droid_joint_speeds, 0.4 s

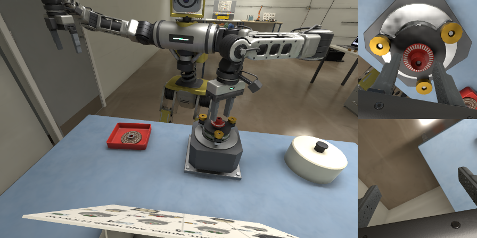R joints 131 80 -103 102 -76 115 -151, 351 -420 331, 0 0 -100, 7 100 0, 110. L joints 103 61 -99 115 97 -90 -77, 397 256 198, 0 0 -100, 77 -64 0, 45. Torso joints 395. Base. Camera 875 290 498, -77 -29 -57, -37 93 2

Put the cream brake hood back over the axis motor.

[0.00, 0.00, 0.00, 0.00, 0.00, 0.00, 0.00, 0.00, 0.10, 0.52, 0.05, 0.00, 0.00, -0.21, -0.50, 0.45, 0.000, 0.000, 0.000, 0.000]
